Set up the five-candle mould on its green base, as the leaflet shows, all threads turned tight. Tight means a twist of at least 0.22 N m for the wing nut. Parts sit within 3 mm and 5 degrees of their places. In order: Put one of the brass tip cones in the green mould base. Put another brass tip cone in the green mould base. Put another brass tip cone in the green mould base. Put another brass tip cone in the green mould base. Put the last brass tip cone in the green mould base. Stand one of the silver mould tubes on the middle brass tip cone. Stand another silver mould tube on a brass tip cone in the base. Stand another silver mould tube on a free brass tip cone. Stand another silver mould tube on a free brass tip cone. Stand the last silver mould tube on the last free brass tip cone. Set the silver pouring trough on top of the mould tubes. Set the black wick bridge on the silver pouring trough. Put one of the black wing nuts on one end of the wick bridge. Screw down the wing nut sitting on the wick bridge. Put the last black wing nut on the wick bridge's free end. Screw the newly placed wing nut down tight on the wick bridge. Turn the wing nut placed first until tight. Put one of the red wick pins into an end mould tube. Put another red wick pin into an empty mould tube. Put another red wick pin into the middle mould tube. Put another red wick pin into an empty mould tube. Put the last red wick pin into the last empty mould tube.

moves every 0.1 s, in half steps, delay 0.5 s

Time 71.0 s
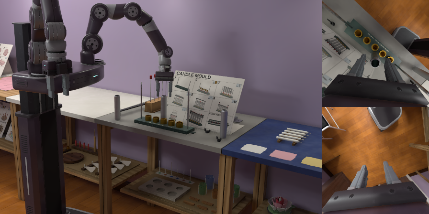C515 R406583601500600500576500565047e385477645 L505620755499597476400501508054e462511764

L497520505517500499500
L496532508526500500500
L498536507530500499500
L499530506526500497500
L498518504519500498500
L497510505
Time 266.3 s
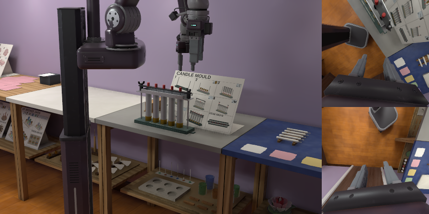C515 R528545570500600500534500594047e488439598 L530575699500600500598500518049e506452702

hold
hold
hold
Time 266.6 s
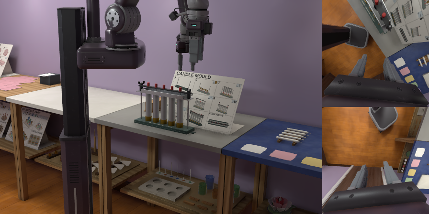C515 R528545570500600500534500594047e488439598 L530575699500600500598500518049e506452702

done
